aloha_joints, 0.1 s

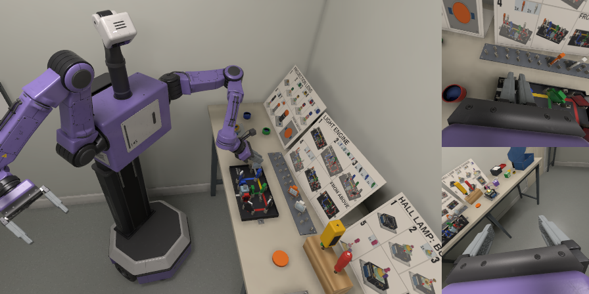R joints 170 -15 -95 144 99 -98 89, 245 -474 325, 87 2 -50, -4 -99 -11, 94. L joints 98 53 66 121 1 113 80, 530 280 99, 58 50 -65, 66 -75 1, 11. Torso joints 770. Base. Camera 817 -581 1000, -36 63 -69, 85 53 5
[1.705, 0.922, 1.145, 2.119, 0.022, 1.968, 1.390, 0.11, 2.964, -0.265, -1.667, 2.509, 1.736, -1.717, 1.551, 1.00, 0.770, 0.000, 0.000, 0.000]

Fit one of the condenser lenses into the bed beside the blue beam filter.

[1.693, 0.913, 1.134, 2.110, 0.007, 1.966, 1.400, 0.00, 2.964, -0.265, -1.667, 2.509, 1.736, -1.717, 1.551, 1.00, 0.770, 0.000, 0.000, 0.000]
